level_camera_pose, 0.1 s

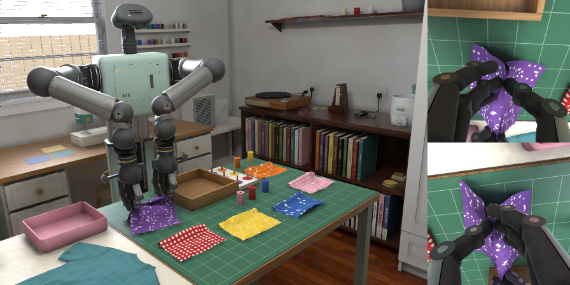R -289 540 1201, 4 100 3, -64 1 77, 0, tips 0 -16 144, 23 -5 145, 0 1 147, -23 12 145. L -187 540 1285, -3 100 -4, 64 -1 -77, 0, tips 0 15 143, 23 -10 145, 0 -1 147, -23 -11 144. Base. Camera 624, -1 27 96, 100 4 0
R428635550504600503436501577000t500500500i500500500m500500500r500500500 L453635571497600496564499423000t500500500i500500500m500500500r500500500 B500500500

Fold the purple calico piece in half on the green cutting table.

R429630548504600502436501577000t500505498i500500499m500494497 L454630570497600495565498424000t500494497m500508497
